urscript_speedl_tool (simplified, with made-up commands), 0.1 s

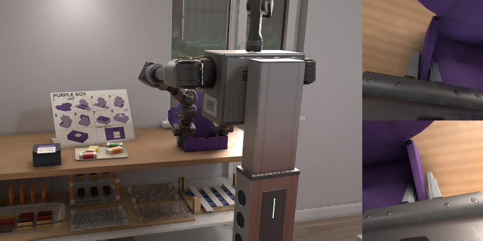R 228 628 2095, -9 91 39, 95 -4 31, 20. L 13 628 2022, -15 91 38, 95 4 31, 16. Base. Camera 647, 1 24 97, 100 -3 0

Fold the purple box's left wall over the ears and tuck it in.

right: speedl(in_tool([0.000, 0.004, -0.006, -0.16, 0.15, -0.10]), a=5)
right: rq_move(207)
left: speedl(in_tool([0.008, -0.013, -0.004, 0.16, 0.15, 0.12]), a=5)
left: rq_move(209)
set_base([0.000, 0.000, 0.00])
